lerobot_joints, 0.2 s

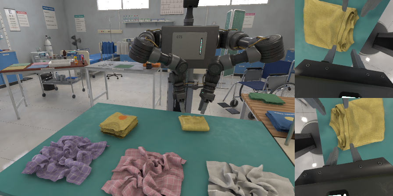R joints 87 7 -116 128 -62 -28 115, 344 -40 838, 10 21 -97, 100 -1 10, 37. L joints 88 12 -118 131 -59 -30 111, 345 72 839, 10 -21 -97, -100 -1 -10, 47. Torso joints 744. Base. Camera 1255 -196 1277, -93 -6 -37, -6 100 0
{"right_j1.pos": 87.2, "right_j2.pos": 7.0, "right_j3.pos": -115.7, "right_j4.pos": 127.5, "right_j5.pos": -61.6, "right_j6.pos": -28.3, "right_j7.pos": 114.5, "right_grip.pos": 33, "left_j1.pos": 88.5, "left_j2.pos": 11.9, "left_j3.pos": -118.5, "left_j4.pos": 130.7, "left_j5.pos": -58.7, "left_j6.pos": -29.5, "left_j7.pos": 111.4, "left_grip.pos": 42, "t1.pos": 744.4, "forward.pos": 0.0, "left.pos": 0.0, "turn_left.pos": 0.0}

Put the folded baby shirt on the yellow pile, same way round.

{"right_j1.pos": 86.3, "right_j2.pos": 6.2, "right_j3.pos": -116.8, "right_j4.pos": 128.0, "right_j5.pos": -62.1, "right_j6.pos": -32.0, "right_j7.pos": 115.8, "right_grip.pos": 51, "left_j1.pos": 87.5, "left_j2.pos": 11.1, "left_j3.pos": -119.5, "left_j4.pos": 131.4, "left_j5.pos": -59.4, "left_j6.pos": -33.3, "left_j7.pos": 113.0, "left_grip.pos": 53, "t1.pos": 744.4, "forward.pos": 0.0, "left.pos": 0.0, "turn_left.pos": 0.0}
